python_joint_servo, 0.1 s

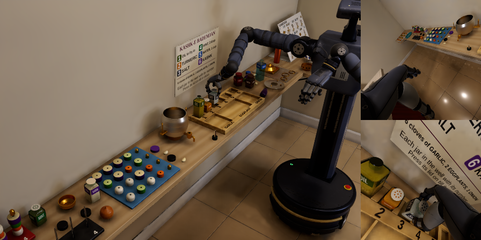R joints 5 91 -21 107 -128 91 -69, 376 -590 111, -9 0 -100, 0 -100 0, 44, tips 15 17 124, 23 76 125, 6 76 125, -10 43 56, -22 41 51. L joints 86 18 -54 99 60 -102 45, 546 15 367, 0 0 -100, -93 37 0, 96, tips 15 12 123, 21 -106 124, 4 -106 125, -13 -107 122, -28 -104 102. Torso joints 674. Base. Camera 2109 464 1192, -68 -51 -53, -61 80 1
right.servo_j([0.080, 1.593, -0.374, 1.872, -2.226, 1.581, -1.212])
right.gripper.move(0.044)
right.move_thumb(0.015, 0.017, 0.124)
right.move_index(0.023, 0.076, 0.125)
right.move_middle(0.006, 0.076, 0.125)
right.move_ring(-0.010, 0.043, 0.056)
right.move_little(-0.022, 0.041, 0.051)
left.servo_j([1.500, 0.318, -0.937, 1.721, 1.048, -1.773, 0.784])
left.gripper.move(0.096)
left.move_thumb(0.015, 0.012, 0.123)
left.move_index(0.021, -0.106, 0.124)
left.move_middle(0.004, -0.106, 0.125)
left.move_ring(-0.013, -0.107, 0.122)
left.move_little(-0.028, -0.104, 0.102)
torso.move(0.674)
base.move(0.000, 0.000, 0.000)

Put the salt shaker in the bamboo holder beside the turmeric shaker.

right.servo_j([0.078, 1.585, -0.377, 1.868, -2.234, 1.581, -1.207])
right.gripper.move(0.029)
right.move_thumb(0.017, 0.049, 0.115)
right.move_index(0.023, 0.060, 0.122)
right.move_middle(0.005, 0.059, 0.120)
right.move_ring(-0.011, 0.043, 0.056)
right.move_little(-0.021, 0.041, 0.051)
left.servo_j([1.500, 0.318, -0.937, 1.722, 1.049, -1.774, 0.785])
base.move(0.000, 0.000, 0.001)
